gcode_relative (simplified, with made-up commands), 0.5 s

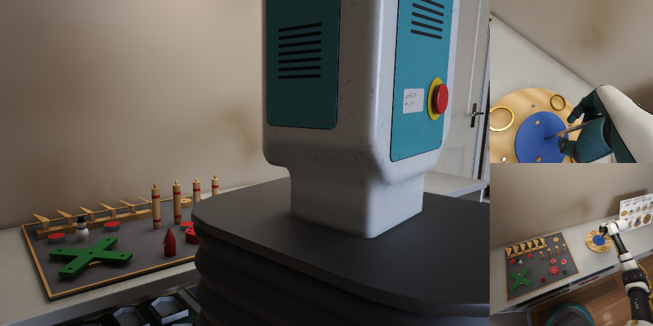R 509 -603 934, 0 -1 -100, 97 -24 0, 13, tips 15 27 124, 15 67 126, 7 43 72, -10 41 62, -21 39 56. Base. Camera -263 427 1205, 70 -69 -20, -71 -71 0

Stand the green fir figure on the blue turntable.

G91 G1 X0.3 Y-0.5 Z52.3 A0.0 B0.0 C0.0 S11.4
M100 (middle) 0.1 -0.2 1.1
M100 (ring) 0.1 -0.1 2.7
M100 (little) -0.1 0.4 1.1
